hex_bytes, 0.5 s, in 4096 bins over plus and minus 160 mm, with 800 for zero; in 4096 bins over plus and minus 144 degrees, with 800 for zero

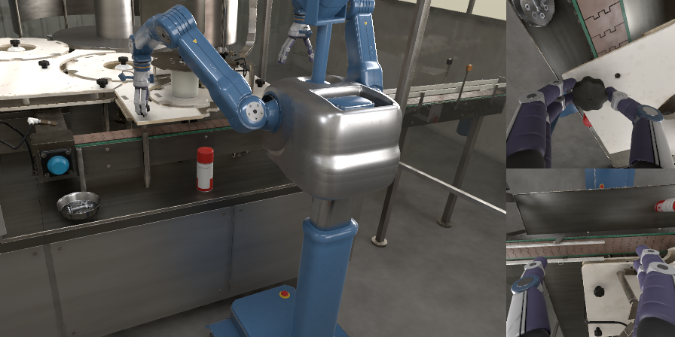R 212 413 1838, 0 100 0, -89 0 -45, 126, tips 0 -75 146, 12 74 147, -12 74 147. L -369 571 1552, 0 100 0, 0 0 100, 38, tips 0 28 145, 12 -28 146, -12 -27 146. Camera 905, 3 46 89, 100 -7 0

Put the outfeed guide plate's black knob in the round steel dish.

8008008008008008000008008008008008008008008008009966106EB7E57F7997CFA800800800800800800800800800
